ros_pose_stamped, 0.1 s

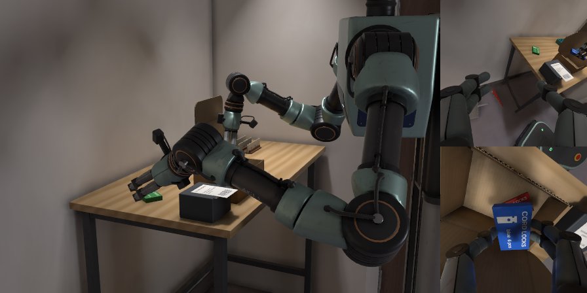R 460 -357 128, 16 4 -99, -25 97 0, 50, tips 0 -34 145, 12 34 146, -12 34 146. L 520 205 210, 55 -67 -51, -68 -70 19, 78, tips 0 48 146, 12 -47 147, -12 -47 147. Base. Camera 211 1189 537, 17 -96 -24, -99 -17 -1
right_pose: {position: {x: 0.4601, y: -0.3566, z: 0.1283}, orientation: {x: -0.126, y: 0.988, z: 0.011, w: 0.084}}
right_gripper: {position: 0.0505}
right_thumb: {thumb_x: 0.0000, thumb_y: -0.0340, thumb_z: 0.1451}
right_index: {index_x: 0.0115, index_y: 0.0336, index_z: 0.1463}
right_middle: {middle_x: -0.0115, middle_y: 0.0335, middle_z: 0.1463}
left_pose: {position: {x: 0.5202, y: 0.2052, z: 0.2100}, orientation: {x: 0.821, y: -0.281, z: 0.422, w: 0.262}}
left_gripper: {position: 0.0778}
left_thumb: {thumb_x: 0.0000, thumb_y: 0.0479, thumb_z: 0.1458}
left_index: {index_x: 0.0115, index_y: -0.0471, index_z: 0.1467}
left_middle: {middle_x: -0.0115, middle_y: -0.0471, middle_z: 0.1467}
base: {forward: 0.0000, left: 0.0000, turn_left: 0.000}

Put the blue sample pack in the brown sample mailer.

right_pose: {position: {x: 0.4610, y: -0.3556, z: 0.1054}, orientation: {x: -0.126, y: 0.988, z: 0.011, w: 0.084}}
right_gripper: {position: 0.0356}
right_thumb: {thumb_x: 0.0000, thumb_y: -0.0204, thumb_z: 0.1422}
right_index: {index_x: 0.0115, index_y: 0.0230, index_z: 0.1444}
right_middle: {middle_x: -0.0115, middle_y: 0.0229, middle_z: 0.1444}
left_pose: {position: {x: 0.5201, y: 0.2054, z: 0.2100}, orientation: {x: 0.821, y: -0.281, z: 0.422, w: 0.262}}
left_gripper: {position: 0.0785}
left_thumb: {thumb_x: 0.0000, thumb_y: 0.0482, thumb_z: 0.1458}
left_index: {index_x: 0.0115, index_y: -0.0473, index_z: 0.1467}
left_middle: {middle_x: -0.0115, middle_y: -0.0473, middle_z: 0.1467}
base: {forward: -0.0002, left: 0.0001, turn_left: 0.000}
